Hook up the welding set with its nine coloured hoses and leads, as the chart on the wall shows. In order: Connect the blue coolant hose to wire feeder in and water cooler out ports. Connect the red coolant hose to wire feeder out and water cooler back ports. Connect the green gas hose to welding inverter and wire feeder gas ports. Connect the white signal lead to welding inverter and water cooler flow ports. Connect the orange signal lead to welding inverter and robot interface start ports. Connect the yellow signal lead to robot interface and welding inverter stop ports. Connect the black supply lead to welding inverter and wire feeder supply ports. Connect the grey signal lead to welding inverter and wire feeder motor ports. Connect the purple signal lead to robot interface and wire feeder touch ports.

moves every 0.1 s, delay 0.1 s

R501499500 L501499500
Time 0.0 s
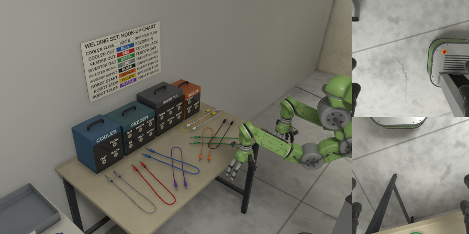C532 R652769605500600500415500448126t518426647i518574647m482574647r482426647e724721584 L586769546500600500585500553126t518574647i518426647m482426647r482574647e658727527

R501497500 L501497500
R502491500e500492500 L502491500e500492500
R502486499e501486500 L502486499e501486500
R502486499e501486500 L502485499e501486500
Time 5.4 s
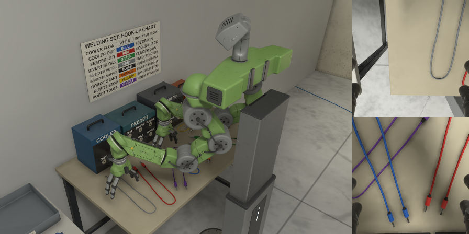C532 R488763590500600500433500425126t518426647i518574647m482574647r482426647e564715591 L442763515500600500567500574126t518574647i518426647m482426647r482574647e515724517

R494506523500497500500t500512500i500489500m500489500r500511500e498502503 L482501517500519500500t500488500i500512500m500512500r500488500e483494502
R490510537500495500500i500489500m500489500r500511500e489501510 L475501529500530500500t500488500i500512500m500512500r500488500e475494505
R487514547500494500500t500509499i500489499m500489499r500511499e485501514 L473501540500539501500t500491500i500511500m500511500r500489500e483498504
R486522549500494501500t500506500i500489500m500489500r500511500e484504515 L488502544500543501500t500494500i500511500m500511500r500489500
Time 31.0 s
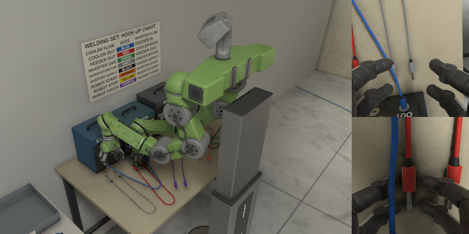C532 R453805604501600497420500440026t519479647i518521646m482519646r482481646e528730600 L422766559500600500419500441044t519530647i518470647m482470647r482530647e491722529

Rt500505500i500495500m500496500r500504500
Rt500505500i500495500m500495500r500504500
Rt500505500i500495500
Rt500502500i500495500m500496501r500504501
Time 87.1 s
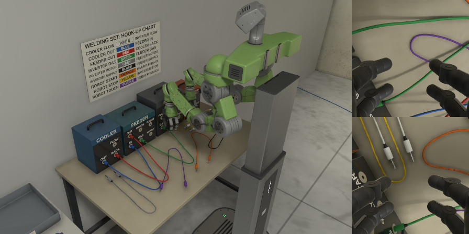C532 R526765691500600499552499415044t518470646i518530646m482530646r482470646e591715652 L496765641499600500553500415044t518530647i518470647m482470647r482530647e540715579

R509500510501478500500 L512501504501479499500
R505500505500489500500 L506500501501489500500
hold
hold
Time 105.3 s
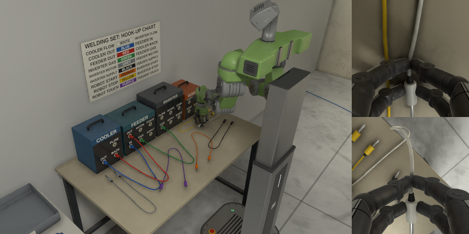C532 R604753740500600500600500507000t518497646i518507647m482513645r482489645e627712669 L548803709502600502574499433000t518505647i518492646m482488645r482513645e558713636

L498460496
L495454495
L493451494499500500500
L492450494
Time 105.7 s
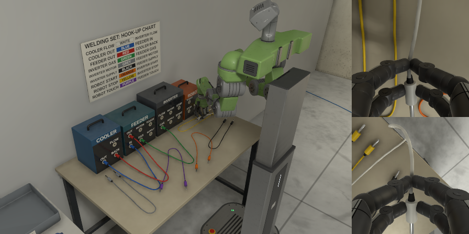C532 R605752739500600500600500507000t518497646i518507647m482513645r482489645e627712669 L547786708500600501574501433000t518505647i518492646m482488645r482513645e558708632

L491450495
L491449495i500539472
L492450493
L492450493
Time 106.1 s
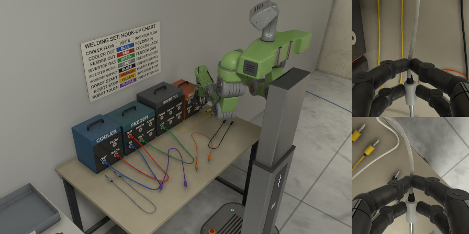C532 R604753739500600500600500507000t518497646i518507647m482513645r482489645e627712669 L543765707500600501574500433000t519505647i518492646m482488645r482513645e557700630

L492449493
L491448494
R495497495 L488453489499504500500
R485493490500501500500 L483460480499510500500
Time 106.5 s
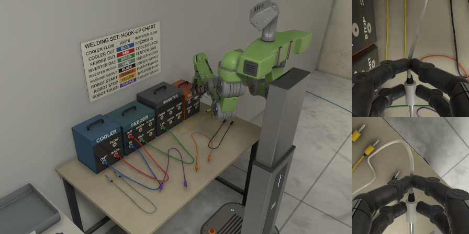C532 R604753739500600500600500507000t518497646i518507647m482514645r482489645e627712669 L540743704500600501574500433000t519505647i518492646m482488645r482513645e556689628

R476491484500508500500 L479475469499516500500i500537473
R468490479500519500500 L475492461499521500500
R469492479500529500500 L474506457499524500500i500537473
R476497483500535500500 L474512456499526500500
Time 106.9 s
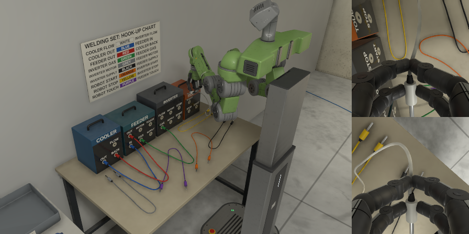C532 R595750734501600500600499494000t518497646i518507647m482513645r482489645e625711667 L531733694500600501558501418000t519503646i518494646m482488645r482513645e554686620

R483501488500537501500 L474514457499526500500
R485502490500538501500 L474515457499526500500
R485502490500538500500 L475515458499526500500
R485502490500538500500 L475515458499526500500
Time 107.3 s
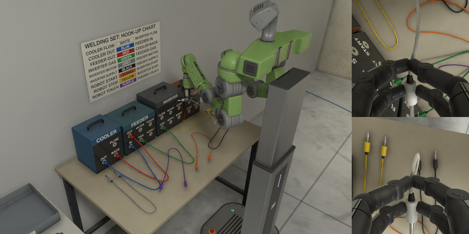C532 R586749728500600500582500443000t518497646i518507647m482513645r482489645e623714667 L520738676500600501523501403000t519503646i518494646m482488645r482513645e552697608

R485502489500537501500 L474514457499526500500
R485502489500538501500 L474514457499526500500
R486501489500538500500 L475514458499525500500
R486502490500538500500 L476514458499525500500
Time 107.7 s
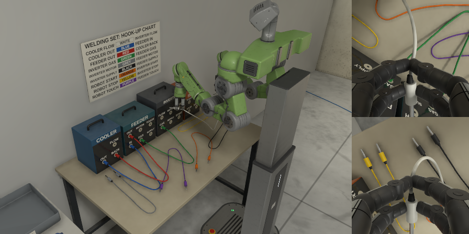C532 R579750725500600500539500408000t518497646i518507647m482513645r482489645e621716666 L508744658500600501484501401000t519503646i518494646m482488645r482513645e551705598

R485502490500538500500 L476514457499525501500
R485502490500538500500 L476514458500525500500
R486502490500538501500 L478512463499523500500
R486502490500537501500 L483509471499518501500
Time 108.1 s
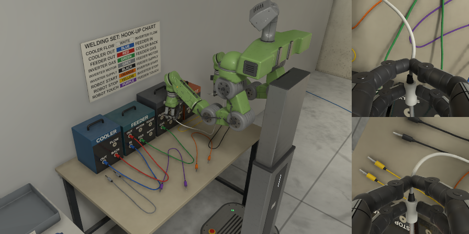C532 R572752720501600500483500401000t518497646i518507647m482513645r482489645e619717666 L497751640501600501449501414000t519503646i518494646m482488645r482513645e551713591

R487501491500533500500 L490505481499512501500e500503495
R490501493500526500500 L497502491
R495500496500517501500 L500500498
R499500498500508501500
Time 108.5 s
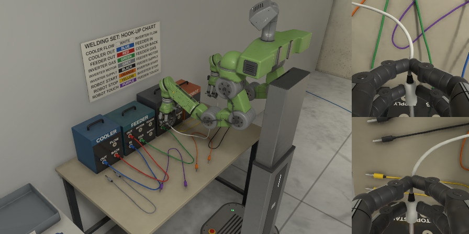C532 R567752717501600500439500421000t518497646i518507647m482513645r482489645e617717666 L492753632501600500434500425000t519503646i518494646m482488645r482513645e551715588

hold
R501500499
hold
hold
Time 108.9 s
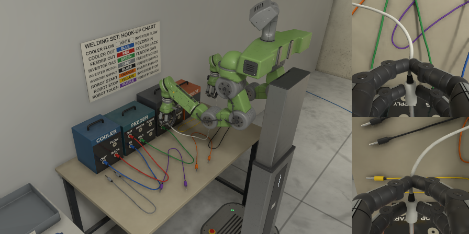C532 R566753717500600500433500425000t518497646i518507647m482513645r482489645e617718666 L492753632500600500434500425000t519503646i518494646m482488645r482513645e551715589

hold
hold
hold
B502502500
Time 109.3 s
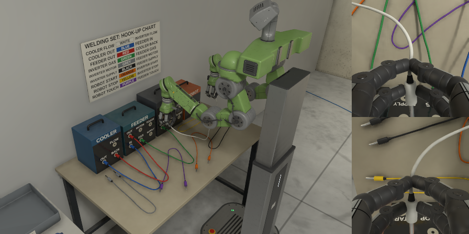C532 R566753717500600500434500425000t518497646i518507647m482513645r482489645e617718666 L492753632500600500434500425000t519503646i518494646m482488645r482513645e551715589

B503504500
B504506500
R499499499500500499500 B505507501
B506508501
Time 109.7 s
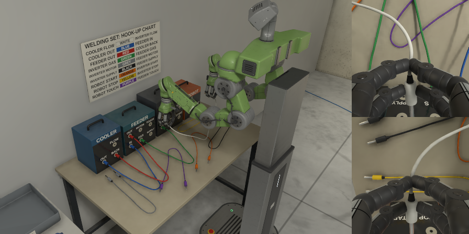C532 R564753716500600500434500425000t518497646i518507647m482514645r482489645e615718666 L490753632500600499434500425000t519503646i518494646m482488645r482513645e549715588

B505508501
B505508500
B505508500
B504507500
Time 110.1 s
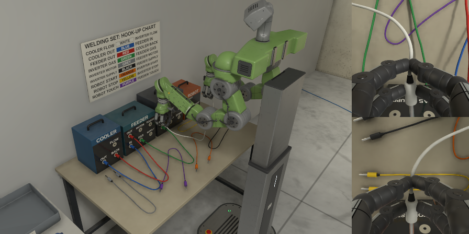C532 R559753715501600500434500425000t518497646i518507647m482514645r482489645e611718665 L485754630501600500434500425000t519503646i518494646m482488645r482513645e545715587

B503505501
B502503501
hold
hold
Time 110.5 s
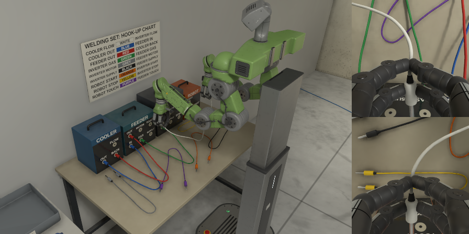C532 R557753714501600500434500425000t518497646i518507647m482514645r482489645e608718664 L483754629501600500434500424000t519503646i518493646m482488645r482513645e542715586

hold
hold
hold
hold
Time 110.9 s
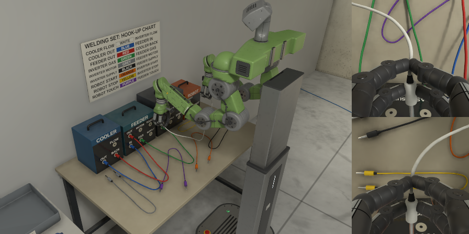C532 R557753714501600500434500425000t518497646i518507647m482514645r482489645e608718664 L484753629500600500434500424000t519503646i518493646m482488645r482513645e542715586

hold
hold
hold
hold
R494500491 L492501490
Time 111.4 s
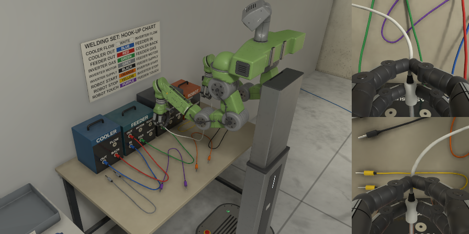C532 R557753714501600500434500425000t518497646i518507647m482514645r482489645e608718664 L483754629500600500434500424000t519503646i518493646m482488645r482513645e542715586

R485501481 L482502480e493500497
R474503471e494497493 L471504469500501500500e489497496
R467504464e492495492 L463506461e484495495
R464504460e489496493 L460506457500501501500e480498495
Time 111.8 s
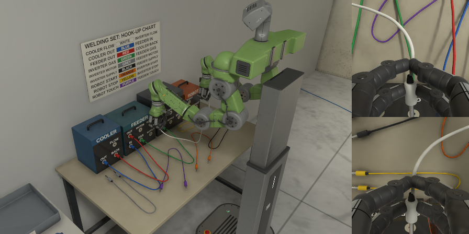C532 R551753707501600500434501425000t518497646i518507647m482514645r482489645e607717662 L476755622501600500434500425000t519503646i518493646m482488645r482513645e539715585

R464504459e486496493 L460506457500502501500
R465504460e485496493 L460506457
R465504460e482499494 L460507458500501501500e483503496
R464503460 L461513460500501502500
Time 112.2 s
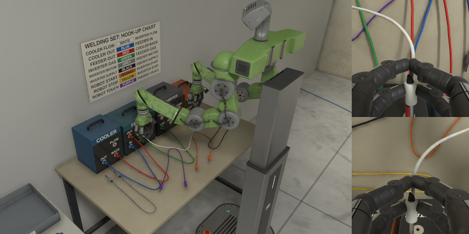C532 R535756691502600500434501425000t518497646i518507647m482514645r482489645e601715659 L458758604501600500432501426000t519503646i518493646m482488645r482513645e529715583

R465503460499500502500 L463520464
R465506460 L469529476
R465510461 L476533490
R468518465e484503495 L480523503e483509503
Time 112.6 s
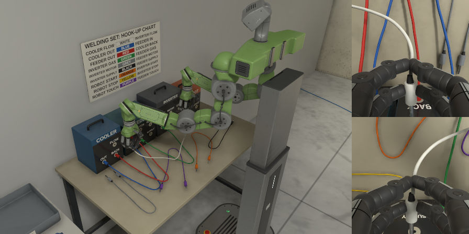C532 R519758674501600500434501425000t518497646i518507647m482514645r482489645e591716656 L442767590501600501432501427000t519503646i518493646m482488645r482513645e517716579

R472526472 L483509512
R476530484 L491500511
R479529495
R483520505
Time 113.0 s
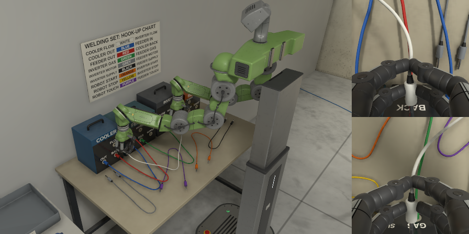C532 R505768662501600500434501425000t518497646i518507647m482514645r482489645e581718653 L434773592500600500432500427000t519503646i518493646m482488645r482513645e511717581

R486507511
R492501510
R498500504
R501499501 L502499500500501500500
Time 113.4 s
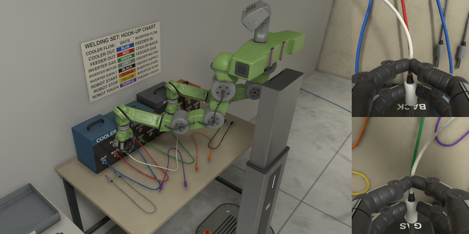C532 R499774664501600500434500425000t518497646i518507647m482514645r482489645e575718654 L434773592500600500432500427000t519503646i518493646m482488645r482513645e511718581

L502499500
L501499500500500500500
L501499500
hold
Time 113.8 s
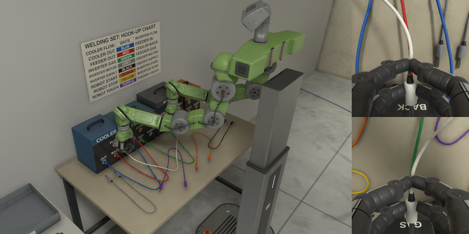C532 R499774665500600500434500425000t518497646i518507647m482514645r482489645e575718655 L434773592500600500431500427000t519503646i518493646m482488645r482513645e511718581

hold
R496499506 L496499505
R491499511 L490500510
R489498512 L487499512
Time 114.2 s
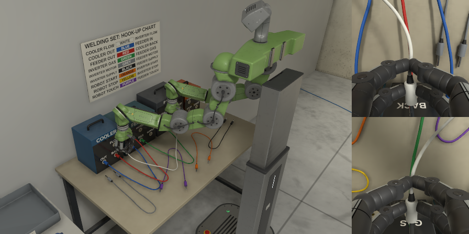C532 R497774666500600500434500425000t518497646i518507647m482514645r482489645e574718655 L433773594500600500431500427000t519503646i518493646m482488645r482513645e510717581

R490498511 L488499511
R491496510 L490497509
R493496509501501501500 L492495508
R493497509 L492495508500501501500
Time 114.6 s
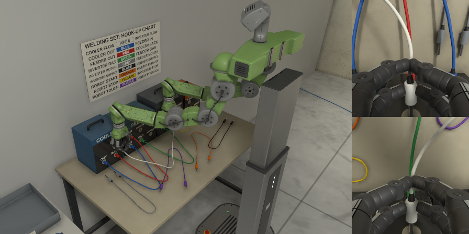C532 R492773671500600500434500425000t518497646i518507647m482514645r482489645e569715657 L427774598501600500431500427000t519503646i518493646m482488645r482513645e504714584

R492498509 L491496509
R489497511 L489497511
R489499511 L489499511
R490498511 L490498510
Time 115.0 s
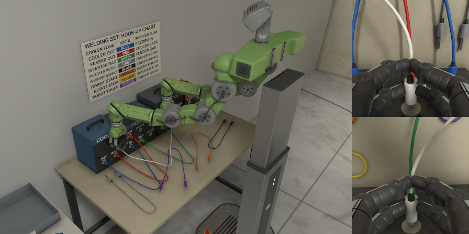C532 R490773673501600499433500426000t518497646i518507647m482513645r482488645e565712659 L425773600501600499431500428000t519503646i518493646m482488645r482513645e500711586

R490498510 L491498509
L493499507
R495499506 L495498506
L496498505
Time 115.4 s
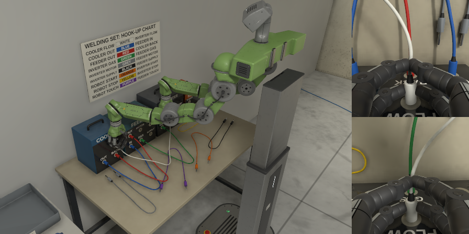C532 R488773675501600499433500426000t518497646i518507647m482513645r482488645e563710660 L423773602501600499431500428000t519503646i518493646m482488645r482513645e498709587

hold
hold
R499499502e501506499 L499498502e499498500
R502499500t500526483r500536477e501505499 L501499500t500474483i500537474m500536477e504504498
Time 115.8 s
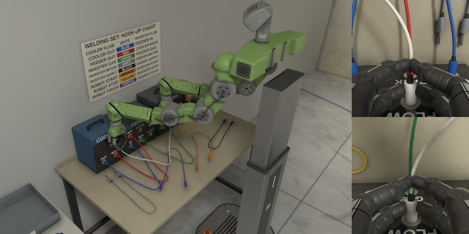C532 R488773675500600500433500426000t518497646i518507647m482513645r482489645e563710660 L423773602501600499431500428000t519503646i518493646m482488645r482513645e497709587

R502499500t500515490i500473482m500474486r500525486e503504498 L502499500t500485490i500525484m500526486r500475487e503504498
Rt500492498i500500495m500497497r500502497e501501499 Lt500508498i500499496m500502497r500498497e501502499
Rt500479501i500520500m500514501r500484501 Lt500524501i500479500m500484501r500514501
Rt500475501i500525500m500517501r500481501 Lt500525501i500475501m500481501r500517501
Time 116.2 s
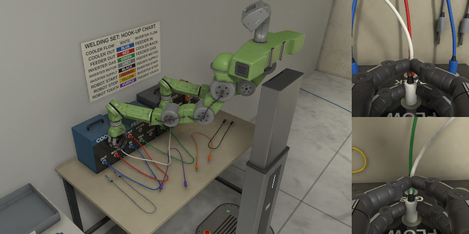C532 R488773675500600500433500426000t518495644i518507645m482514645r482487645e564712660 L423773602500600500431500428000t519506644i518494644m482487645r482515645e499710587

Rt500475502i500527502m500519502r500480502 Lt500523502i500472503m500480502r500518502
Rt500489501i500512501m500509501r500491501 Lt500509500i500488501m500491501r500509501
Ri500503500m500502500r500498500 Lt500502500i500497500m500498500r500502500
Rt500501500i500498500 Li500502500r500499500
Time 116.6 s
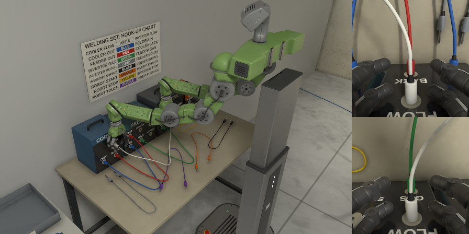C532 R488773675500600500433500426048t518469647i518532646m482531647r482469647e564712660 L423773602500600500431500428047t519531646i518468647m482469647r482531646e499710586

hold
Rt500501500
Li500501500
R502498499 L502497500
